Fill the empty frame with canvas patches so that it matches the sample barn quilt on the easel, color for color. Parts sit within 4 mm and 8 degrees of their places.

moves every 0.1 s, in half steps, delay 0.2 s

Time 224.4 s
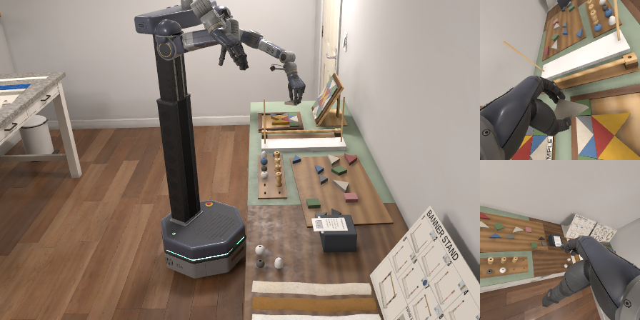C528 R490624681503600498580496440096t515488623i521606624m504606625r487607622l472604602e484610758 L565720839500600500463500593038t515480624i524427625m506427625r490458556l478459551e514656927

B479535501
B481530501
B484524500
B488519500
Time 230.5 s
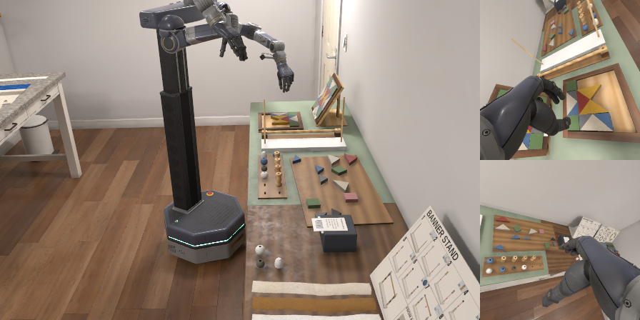C528 R489624707503600498580497440096t515488623i521606624m504606625r487607622l472604602e484610784 L556706857500600500456500590036t515479624i524427625m506427625r490460566l478461560e518649953

L532440465498470499500e545468460
L514466480498482499500e525482477
Le511494488
L497498501
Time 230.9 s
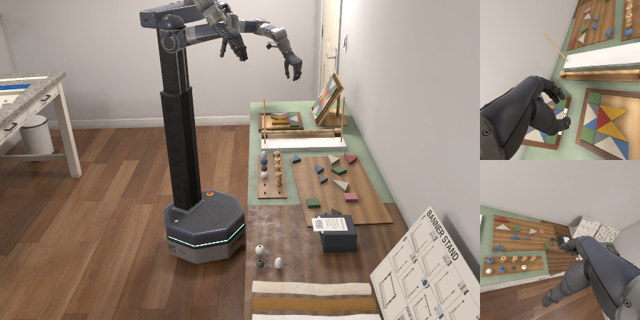C528 R490624707503600498580497440096t515488623i521606624m504606625r487607622l472604602e484610784 L564691848500600500434500575036t515479624i524427625m506427625r490460566l478461560e528642944

hold
hold
hold
hold
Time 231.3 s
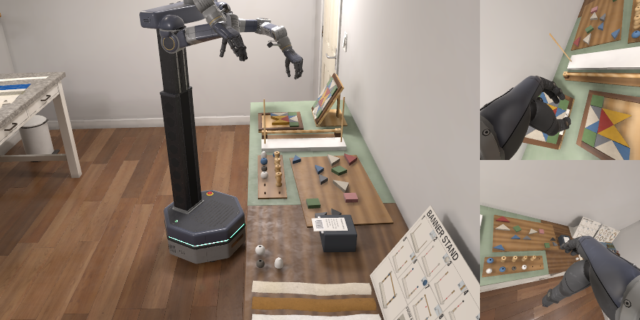C528 R489624707503600498580497440096t515488623i521606624m504606625r487607622l472604602e484609784 L565690847500600499433500574036t515479624i524427625m506427625r490460566l478461560e528642944

L497500501
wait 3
L497500501 B502497500
B505492500
B509486500
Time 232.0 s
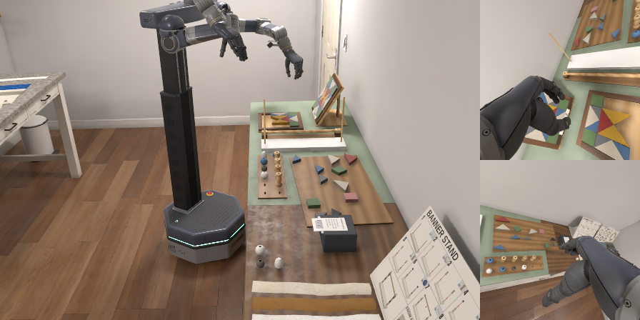C528 R489624707503600498580497440096t515488623i521606624m504606625r487607622l472604602e484610784 L565690848500600499433500574036t515479624i524427625m506427625r490460566l478461560e528643944

B512479500
B516473500
B519468500
B522463500
